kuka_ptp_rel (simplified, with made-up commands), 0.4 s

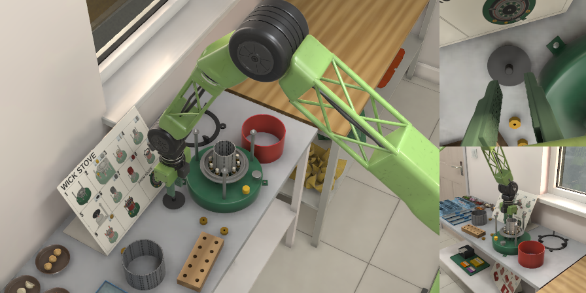R joints -2 54 99 0 27 2, 893 35 45, 0 0 -100, 1 -100 0, 29. Torso joints 609. Base. Camera 246 886 1445, 33 -57 -75, -86 -51 0

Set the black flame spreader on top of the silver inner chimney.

PTP_REL {A1 -0.22, A2 1.26, A3 -0.45, A4 0.01, A5 -0.81, A6 0.21}
